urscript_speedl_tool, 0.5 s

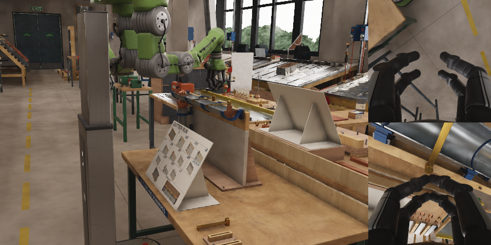R 168 231 1813, 5 99 10, -74 -3 67, 0, tips 18 -6 144, 18 5 145, -18 6 146, -18 -5 146. L -475 295 2128, 0 100 0, -98 0 21, 33, tips 19 24 146, 18 -25 147, -18 -24 147, -18 24 147. Base. Camera 647, 0 22 97, 100 -2 0

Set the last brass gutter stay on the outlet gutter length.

speedl(in_tool([-0.003, -0.079, -0.016, -0.02, 0.04, 0.16]), a=5) # right
rq_move(175) # right
set_thumb([0.000, -0.048, 0.007]) # right
set_index([0.000, 0.056, 0.010]) # right
set_middle([0.000, 0.064, 0.010]) # right
set_ring([0.000, -0.064, 0.010]) # right
speedl(in_tool([0.000, 0.000, 0.000, 0.00, 0.00, 0.00]), a=5) # left
rq_move(188) # left
set_thumb([0.000, 0.000, 0.000]) # left
set_index([0.000, 0.000, 0.000]) # left
set_middle([0.000, 0.000, 0.000]) # left
set_ring([0.000, 0.000, 0.000]) # left
set_base([0.000, 0.000, 0.000])
